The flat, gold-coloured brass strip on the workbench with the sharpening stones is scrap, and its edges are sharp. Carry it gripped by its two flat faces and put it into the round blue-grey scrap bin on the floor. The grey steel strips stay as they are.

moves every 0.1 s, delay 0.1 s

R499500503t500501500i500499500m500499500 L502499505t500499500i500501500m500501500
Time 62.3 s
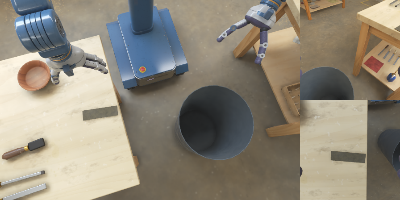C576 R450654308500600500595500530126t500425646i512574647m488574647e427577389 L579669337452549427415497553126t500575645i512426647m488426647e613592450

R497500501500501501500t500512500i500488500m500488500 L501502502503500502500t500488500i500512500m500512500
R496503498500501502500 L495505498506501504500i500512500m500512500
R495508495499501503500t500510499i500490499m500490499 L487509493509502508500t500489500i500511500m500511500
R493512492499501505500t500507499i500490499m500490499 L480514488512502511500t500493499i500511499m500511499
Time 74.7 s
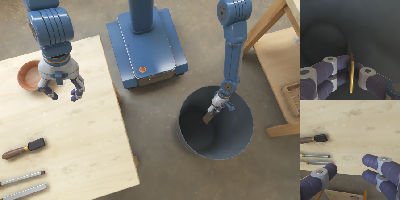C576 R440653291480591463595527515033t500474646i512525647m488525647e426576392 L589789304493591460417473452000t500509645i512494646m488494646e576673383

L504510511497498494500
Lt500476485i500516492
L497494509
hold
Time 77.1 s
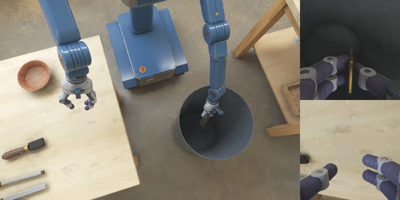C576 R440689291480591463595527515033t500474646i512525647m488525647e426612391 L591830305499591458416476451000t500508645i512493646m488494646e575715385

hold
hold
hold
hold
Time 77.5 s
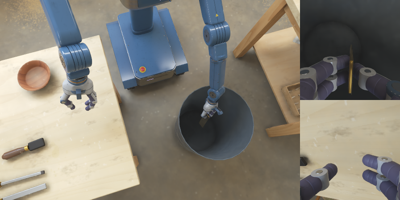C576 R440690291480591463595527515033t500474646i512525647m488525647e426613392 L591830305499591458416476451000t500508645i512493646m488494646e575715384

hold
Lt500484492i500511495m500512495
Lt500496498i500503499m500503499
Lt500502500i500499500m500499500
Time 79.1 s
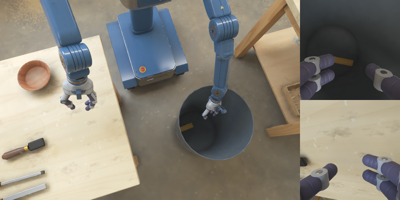C576 R440690291480591463595527515033t500474646i512525647m488525647e426613392 L591810304500590457416476451042t500530645i512471647m488471647e577691379

L499444504
L499445503
L499445502
L499445501
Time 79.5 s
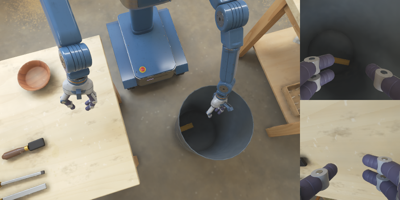C576 R440690291480591463595527515033t500474646i512525647m488525647e426613392 L592788303499590457416476451042t500530645i512471647m488471647e576670380

L499448500499500501500
L499454500
L499464500
L499477502
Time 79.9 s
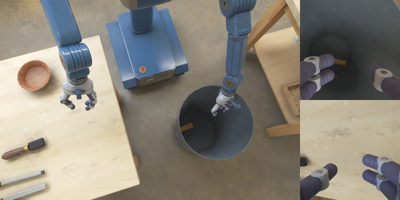C576 R440690291480591463595527515033t500474646i512525647m488525647e426613392 L592769302499590457416476451042t500530645i512471647m488471647e575656384

L499489502
hold
hold
hold
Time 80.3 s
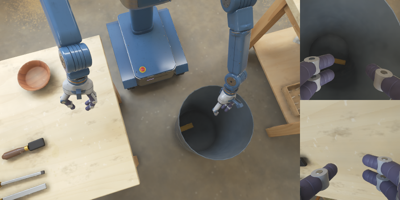C576 R440690291480591463595527515033t500474646i512525647m488525647e426614392 L592767302499590457416476451042t500530645i512471647m488471647e575654385

hold
L498499502
hold
L499500502
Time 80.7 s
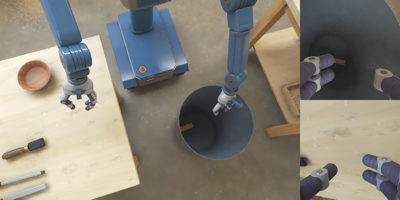C576 R440690291480591463595527515033t500474646i512525647m488525647e426613392 L592767301499590457416475451042t500530645i512471647m488471647e575654385

hold
hold
hold
hold
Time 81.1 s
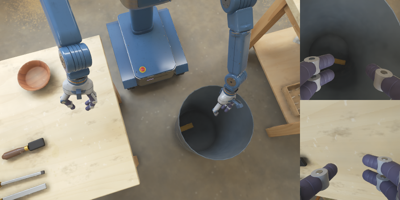C576 R440690291480591463595527515033t500474646i512525647m488525647e426614392 L592767301499590457416475451042t500530645i512471647m488471647e575654385

hold
hold
hold
hold
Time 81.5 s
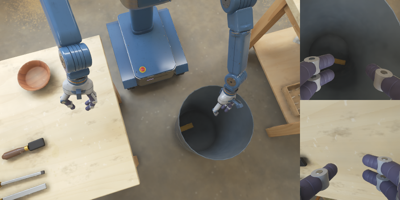C576 R440690291480591463595527515033t500474646i512525647m488525647e426614392 L592767301499590457416475451042t500530645i512471647m488471647e575654384

hold
hold
hold
hold
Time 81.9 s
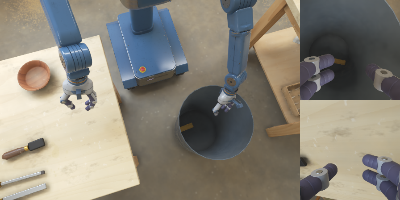C576 R440690291480591463595527515033t500474646i512525647m488525647e426614392 L592767301499590457416475451042t500530645i512471647m488471647e575654384

done
